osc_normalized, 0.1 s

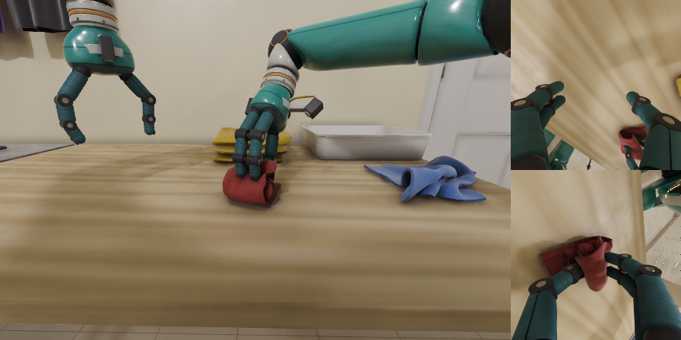R 511 2 822, -51 26 -82, -74 35 57, 26, tips 0 -22 146, 12 21 147, -12 21 147. L 561 237 883, 0 -1 -100, 72 -69 1, 91, tips 0 54 146, 12 -54 147, -12 -54 147. Base. Head 0 17. Camera 185 0 927, 96 0 -30, 0 -100 0

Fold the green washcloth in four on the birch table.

[0.007, -0.004, 0.001, -0.014, -0.037, 0.006, 0.56, 0.000, -0.006, 0.001, 0.000, 0.000, 0.000, 0.000, 0.000, 0.000, 0.000, 0.000, 0.000, 0.000, 0.000, 0.000, -0.45, 0.000, 0.000, 0.000, 0.000, 0.000, 0.000, 0.000, 0.000, 0.000, 0.000, 0.000, 0.000, 0.000, 0.000]
